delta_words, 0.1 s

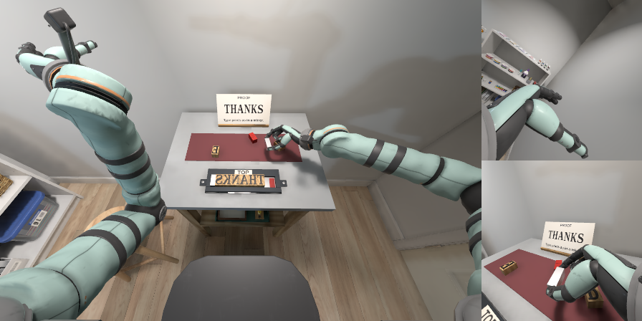R 99 432 366, -77 64 -9, -16 -5 99, 21, tips 13 16 104, 12 63 105, 6 37 53. L -334 131 342, -21 3 98, 98 0 21, 81, tips 13 10 103, 18 -89 104, 3 -89 105. Base. Head 0 45. Camera 500, 0 83 56, 100 0 0

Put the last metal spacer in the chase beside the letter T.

R left 2 near 51 tipaway 2 cw 4 tipleft 2 close 15t501518496i502482496m500501500 L right 1 B500500500 E500500
